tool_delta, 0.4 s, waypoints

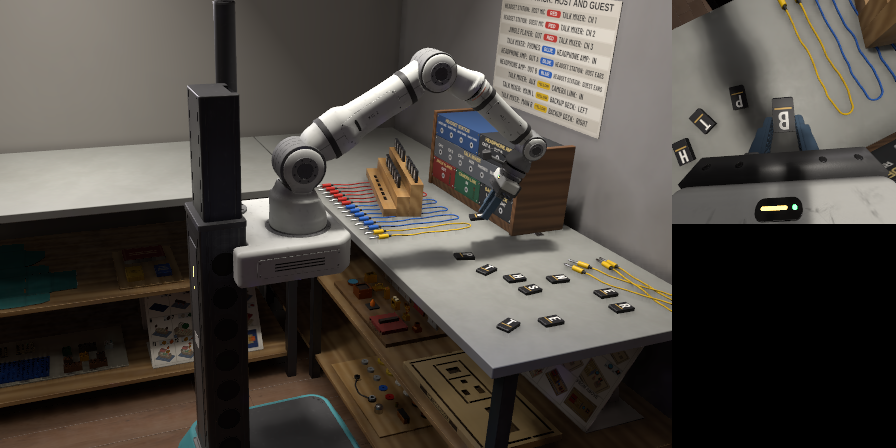R 441 698 1842, -44 90 3, 1 -2 100, 31. Base. Camera 796, 1 38 93, 100 -3 0

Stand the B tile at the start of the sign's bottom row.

R587639467522459513491
